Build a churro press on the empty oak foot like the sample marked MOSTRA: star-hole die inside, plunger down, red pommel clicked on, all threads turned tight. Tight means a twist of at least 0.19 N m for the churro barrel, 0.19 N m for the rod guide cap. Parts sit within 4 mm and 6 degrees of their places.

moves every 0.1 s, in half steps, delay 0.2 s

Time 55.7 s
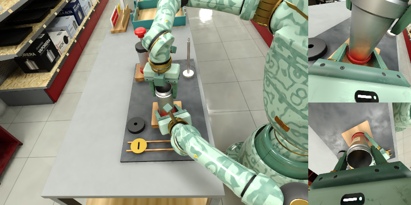C548 R492625369500600500594500465065e514564438 L491649370471537588595500531071e559615273

R500498500500608500500
R498498499500608500500e498510499
R500500500500608500500
R500500500500606500500
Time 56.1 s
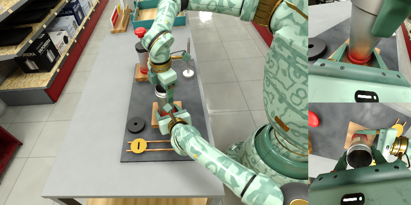C548 R492625369500600500540500408065e513568438 L491649370471537588595500531071e559615273

R500500500500606500500
R500498500500606500500
R500498500500608500500
R500498500500608500500
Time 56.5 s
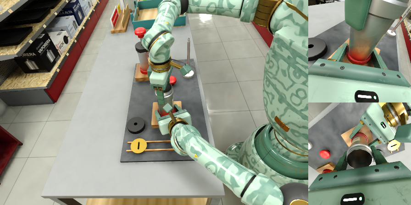C548 R492625369500600500461500408065e513571438 L491649370471537588595500531071e559615273

R501500498500608500500
R501500498500608500500
R498498499500606500500
R498498499500606500500
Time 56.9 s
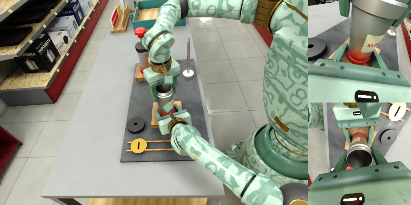C548 R492625369499600500406499465065e513575438 L491649370471537588595500531071e559615273

R501498498500600500500
R501498498500562500500
R501498498500522500500
hold
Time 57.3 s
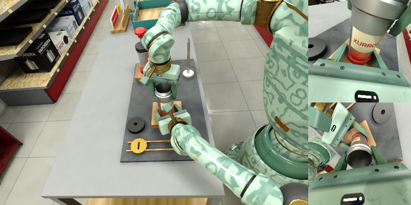C548 R492625369500600500409500542065e513580437 L491649370471537588595500531071e559615273

hold
R500498500498498499512
hold
hold
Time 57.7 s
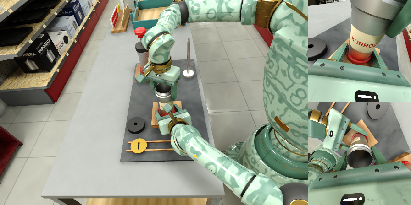C548 R492625369500600500414499551065e513581437 L491649370471537588595500531071e559615273

hold
R500500500500492500500
R500500500500456500500
R500500500500416500500
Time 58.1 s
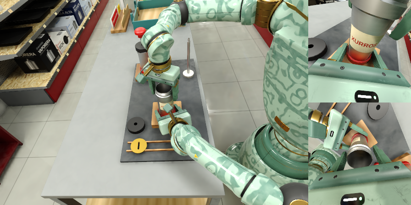C548 R492625369500600500413500550077e513581437 L491649370471537588595500531071e559615273

R500500500499396502500
R502500501499392502500
R502498501500392500500
R502498501500392500500
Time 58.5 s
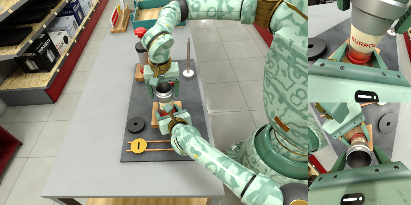C548 R492625369500600500401500490077e513578438 L491649370471537588595500531071e559615273

R500500500500394500500
R500500500500394500500
R500498500500392500500
R500498500500392500500
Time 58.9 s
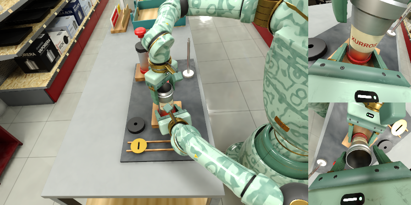C548 R492625369500600500439500421077e513573438 L491649370471537588595500531071e559615273

R502498501500394500500
R502500501498394499500
R500500500498392499500e501474498
R500498500500392500500
